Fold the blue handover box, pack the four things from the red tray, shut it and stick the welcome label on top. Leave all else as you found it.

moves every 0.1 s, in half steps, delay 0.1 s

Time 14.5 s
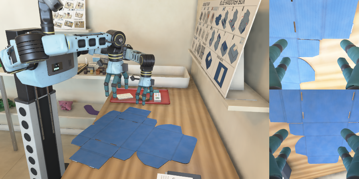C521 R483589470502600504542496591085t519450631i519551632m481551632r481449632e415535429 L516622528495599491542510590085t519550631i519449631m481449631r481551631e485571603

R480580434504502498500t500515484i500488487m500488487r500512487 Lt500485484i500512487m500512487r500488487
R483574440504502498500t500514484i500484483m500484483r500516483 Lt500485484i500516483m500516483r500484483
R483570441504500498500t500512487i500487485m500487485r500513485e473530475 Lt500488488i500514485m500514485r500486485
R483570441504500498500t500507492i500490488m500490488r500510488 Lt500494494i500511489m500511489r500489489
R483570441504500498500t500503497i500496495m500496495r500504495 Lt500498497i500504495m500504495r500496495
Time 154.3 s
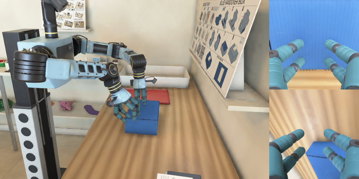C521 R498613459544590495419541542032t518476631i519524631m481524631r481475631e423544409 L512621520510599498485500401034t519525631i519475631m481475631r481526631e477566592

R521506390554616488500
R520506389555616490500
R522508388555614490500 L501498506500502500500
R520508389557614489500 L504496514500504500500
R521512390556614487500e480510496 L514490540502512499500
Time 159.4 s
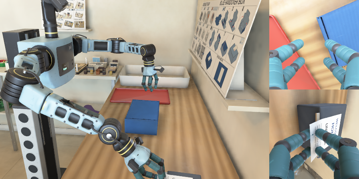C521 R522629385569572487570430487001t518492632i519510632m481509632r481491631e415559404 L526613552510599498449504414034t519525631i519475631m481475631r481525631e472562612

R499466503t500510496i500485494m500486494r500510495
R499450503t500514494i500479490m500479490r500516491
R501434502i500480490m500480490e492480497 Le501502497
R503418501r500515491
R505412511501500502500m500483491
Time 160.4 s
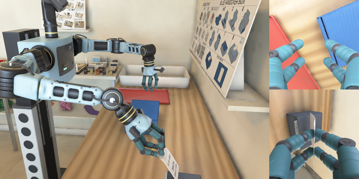C521 R522606396567573487572432487000t518495630i519507630m481505630r481494630e410553403 L526613552510599499449504414034t519525631i519475631m481475631r481525631e472562612

R472492651
R470494651e513488505
R470494651502498499500
R470492651
R470494651
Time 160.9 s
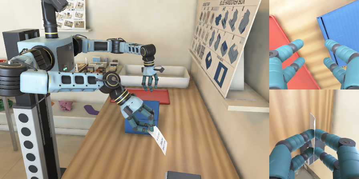C521 R516605427568573487572431488000t518495630i519507630m481505630r481494630e409552403 L526613552510599499449504414034t519525631i519475631m481475631r481525631e472562612

R470494651501496502500
R470494651
R470494651i500480490m500484492e587476539
R471492649e593472547
R471492649502498499500e601476563
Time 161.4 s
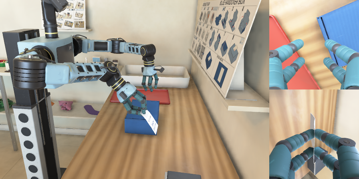C521 R511604456567573488572432489000t518495630i519507631m481505630r481494630e423549407 L526613552510599499449504414034t519525631i519475631m481475631r481525631e472562612

R477494648e605478577
R489500649e608482593
R502502649499498498500
R509504651
R512504651e588504631
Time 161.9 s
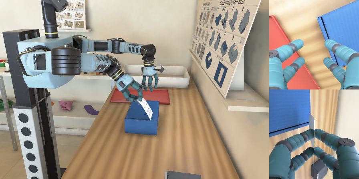C521 R508603491568573489572431490000t518495631i519506631m481505630r481494630e445544425 L526613552510599499449504414034t519525631i519475631m481475631r481525631e472562612

R511504650501500497500e574510633
R510502624e551508609
R503502576i500480488r500515492e527506567
hold
R499500503502498499500
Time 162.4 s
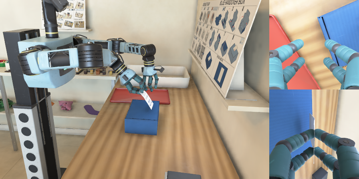C521 R511604517568572488571431489000t518495631i519506631m481505630r481494630e460545450 L526613552510599498449504414034t519525631i519475631m481475631r481525631e472562612

hold
hold
R510514498
R516526497
R505532497501500497500
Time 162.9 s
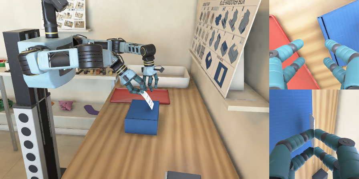C521 R512605517569572489571431489000t518495631i519506631m481505630r481494630e460546450 L526613552510599498449504414034t519525631i519475631m481475631r481525631e472562613

R485530501500500496500
R469530504500500491500
R462532505498498487500 L496498497
R466530503498500487500 L498500487501500502500
R472528502498500490500 L500502476502500504500
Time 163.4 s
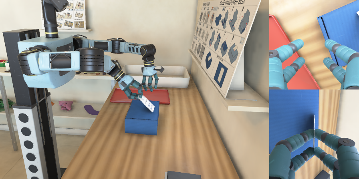C521 R508612517572568489567427490000t518495631i519506631m481505630r481494630e461550451 L526613552510599498449504414034t519525631i519475631m481475631r481525631e472562613

R480522500498500492500 L503504459501500506500
R487518500499500494500 L502506448501500506500e518494445
R489514501499500494500e502506510 L503506441502500508500
R489512501e502502510 L503506441502500508500
R489512501498500496500 L503506441501500506500
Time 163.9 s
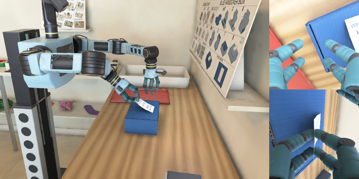C521 R505617518576564488563423491000t518495631i519506631m481505630r481494630e462553453 L527614544505600499449502414034t519525631i519475631m481475631r481525631e475562604

R489512501498500496500 L501508442501500506500
R491512500500500496500t500511495i500479487m500485492 L499510441
R491512500500500496500 L492510442500500504500
R494510501499500494500 L487512444
R494512501 L482516444
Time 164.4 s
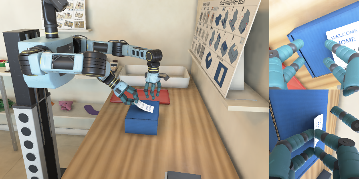C521 R504620518578561488561421491000t518495631i519506630m481505630r481494630e462554455 L527616530500600500449500414034t519525631i519475631m481475631r481525631e477562589

R494512501499500494500 L481518445
R494512501 L480518448
R494512501499500494500 L480520452
R494510501499500494500 L479524459
R496510500499500494500 L480528467
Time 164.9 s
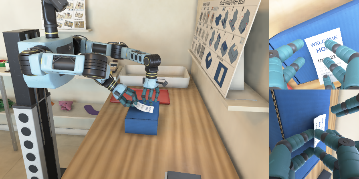C521 R503622518580559488558419491000t518495631i519506630m481505630r481494630e463556456 L524620520499600500449500414034t519525631i519475631m481475631r481525631e477564580

R496508500 L483532477
R496506502498500496500 L488532488
R498502501499500498500 L492528497
L502496510
L512468525
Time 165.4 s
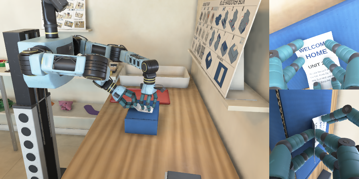C521 R503624518582556487555417492000t518495631i519506630m481505630r481494630e463558458 L521626515499600500449499414034t519525631i519475631m481475631r481525630e476567577

L520454561e511472546
L522452598e511472579
R501496502501500506500 L515456626501500497500e502480612
R504494500503500516500 L505458637499500494500e491488630
R511492499504500527500 L492460643500500491500e480490636
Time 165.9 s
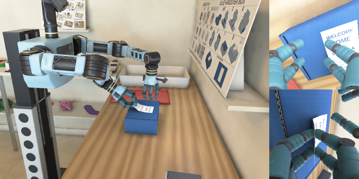C521 R503623518581557487557418492000t518495631i519506630m481505630r481494630e463558457 L525618532501600500449500414034t519525631i519475631m481475631r481526631e477563589

R516492497505500533500 L484460645499500489500e465488641
R518490496505500538500 L480460644499498489500e453484635
R516490497506500537500 L478464636499498489500
R510492498504500527500 L482474597
hold
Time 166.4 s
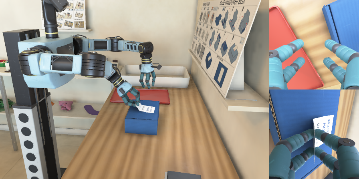C521 R506622518564576489575435489000t518495631i519506630m481505630r481494629e462555452 L522610562510599498449504414034t519525631i519475631m481475631r481526631e469560619

R501498497503500505500 L496494515
hold
hold
hold
hold
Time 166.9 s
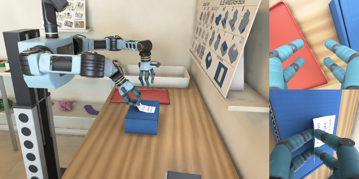C521 R506622518561579491578438488000t518495631i519506630m481505630r481494630e461554451 L522609566510599499449504414034t519525631i519475631m481475631r481525631e467560624

hold
R496500500 L496498495
hold
hold
R497498499i500478486m500486493r500514493
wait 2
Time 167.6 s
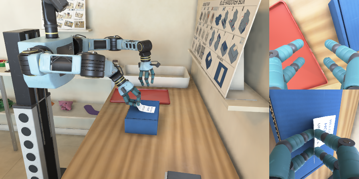C521 R506622518561579490578438488000t518495631i519506630m481505630r481494630e461554451 L522609565510600499449504414034t519525631i519475631m481475631r481525631e467560624

R501500497501500506500t500506498i500489494m500493497r500507497
R504504498501500515500t500501500i500501500m500500499r500500499e500496500
R507506497504500531500t500498500i500502500m500502500r500498500
R509506496506500546500t500496500i500504500m500504500r500496500
R512506497509500556500t500487500i500510500m500511501r500489501
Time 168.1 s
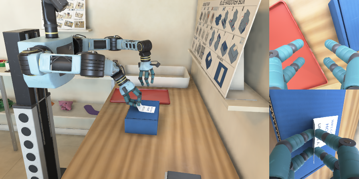C521 R507623518557582491581443488000t518495631i519507631m481506631r481493630e461554451 L522609565510599499449504414034t519525631i519475631m481475631r481525631e467560624

R512506497509500562500t500479500i500516500m500516500r500479501
R512508497510500564500t500479499i500513500r500477500
R509510496510500564500t500483499i500508500m500509500r500481500
R508512498512500563500r500487500
R505512497510500559500i500498500m500498500r500495500
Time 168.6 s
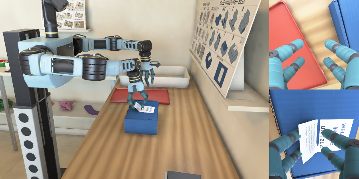C521 R509625517513599496598487485033t518472630i519522631m481522631r481471630e462558454 L522609565510600499449504414034t519525631i519475631m481475631r481525631e467560624

R502510499509500542500t500507500i500490498m500490498r500511499
Rt500515498i500483494m500482494r500522496
Rt500517497i500482493m500481493r500525494
Rt500513497i500486494m500486494r500520495
Rt500506500i500494499m500494499r500511498
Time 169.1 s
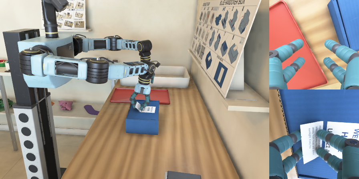C521 R509627517484599502598516486012t518481628i519509627m481509627r481480629e463563463 L521609565510599499449504414034t519525631i519475631m481475631r481525631e467560624

Rt500498502i500502502m500502502r500501501
Rt500490502i500500499m500501500r500496500
Rt500487503i500500499m500500499r500492502
Rt500487503r500492502
Rt500486502r500492501
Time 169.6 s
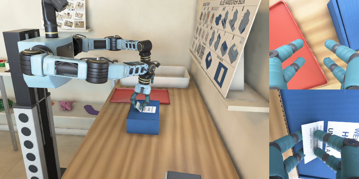C521 R509627517485599502598515485012t518479629i519507626m481507626r481479629e463563463 L522609565510600499449504414034t519525631i519475631m481475631r481525631e467560624

Rt500486501r500492501
Rt500486500r500492501
Rt500488500r500492501
Rr500492500
Rt500494501r500492501
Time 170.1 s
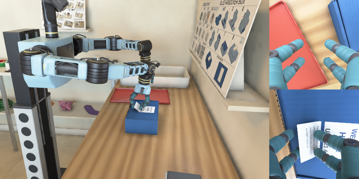C521 R509627517485599502598515486033t518458632i519507626m481507626r481471631e463563462 L522609565510599499449504414034t519525631i519475631m481475631r481525631e467560624

Rt500496501r500492500
Rt500496501r500492500
Rt500495500r500492500
Rt500494500r500493500
Rt500494500
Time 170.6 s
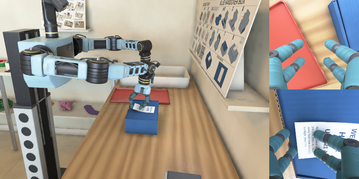C521 R509627517485599502598515486040t518451633i519507626m481507626r481461631e463563462 L522609565510599499449504414034t519525631i519475631m481475631r481525631e467560624

Rt500495500
R497496499t500506499i500528506m500527506
R499488498t500510498i500538505m500538505
R502480499i500535504
R506478499498500496500i500524501m500525501
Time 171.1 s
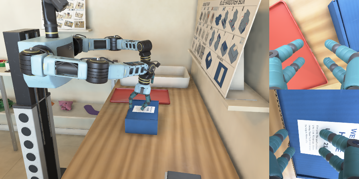C521 R509626517485599502598515486057t518450632i519523630m481523630r481455631e463562463 L522609565510600499449504414034t519525631i519475631m481475631r481525631e467560624

R511482499498500492500e503482505
R517488499498500486500i500504500m500504500
R519496498498500481500
R521506497497500479500i500499500
R516516497498500481500
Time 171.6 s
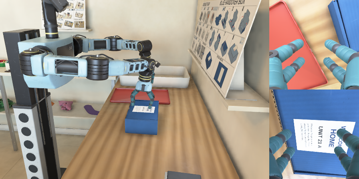C521 R512623517492600500599508485075t518454631i519546631m481546631r481455631e464559462 L522609565510600499449504414034t519525631i519475631m481475631r481525631e467560624

R512524497
R504526498499500494500
R499520498
hold
hold
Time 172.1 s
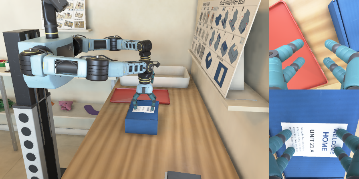C521 R515627517500600499599500485074t518454631i519545631m481545631r481455631e463560462 L522609565510599499449504414034t519525631i519475631m481475631r481525631e467560624

Rm500499500
hold
hold
R496502497
R495478494
R489448481500500500500
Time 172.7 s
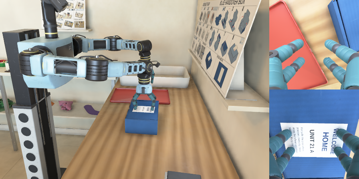C521 R515627517502600499599498485074t518454631i519545631m481545631r481455631e463560462 L521609565510599499449504414034t519525631i519475631m481475631r481525631e467560624

R472422451499500494500
R453416418498500487500e475452395
R437430390498500486500e456456370
R432448375498500486500e437464362
R431464367498500486500e424478368
